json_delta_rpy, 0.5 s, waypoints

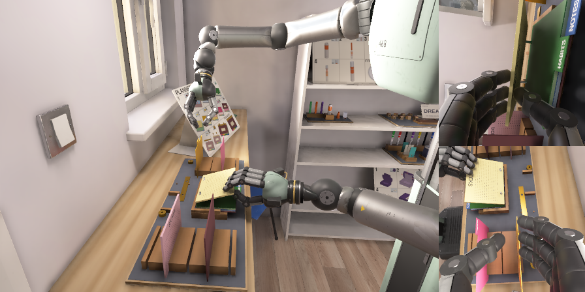R 596 -192 194, 1 61 -79, 100 0 0, 16, tips 0 -18 145, 23 16 146, 0 16 147, -23 15 147. L 484 31 82, 97 -22 -9, -10 -3 -99, 2, tips 0 11 144, 23 -9 147, 0 -9 147, -23 -9 147. Base. Camera 473 642 455, 7 -92 -38, -100 -7 0

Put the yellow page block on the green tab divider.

{"right": {"position": {"x": 8.3, "y": -25.2, "z": -34.9}, "rotation": {"roll": -5.1, "pitch": -0.2, "yaw": 0.1}, "thumb": {"thumb_x": 0.0, "thumb_y": -0.6, "thumb_z": 0.1}, "index": {"index_x": 0.0, "index_y": -0.3, "index_z": -0.1}, "middle": {"middle_x": 0.0, "middle_y": 0.7, "middle_z": 0.1}, "ring": {"ring_x": 0.0, "ring_y": -0.4, "ring_z": -0.8}}, "left": {"position": {"x": -6.3, "y": -0.1, "z": 2.9}, "grip": 0.11, "thumb": {"thumb_x": 0.0, "thumb_y": 6.6, "thumb_z": 0.8}, "index": {"index_x": 0.0, "index_y": -5.1, "index_z": -0.5}, "middle": {"middle_x": 0.0, "middle_y": -5.1, "middle_z": -0.5}, "ring": {"ring_x": 0.0, "ring_y": -6.3, "ring_z": -0.4}}, "base": {"forward": 0.1, "left": 0.1, "turn_left": 0.0}}
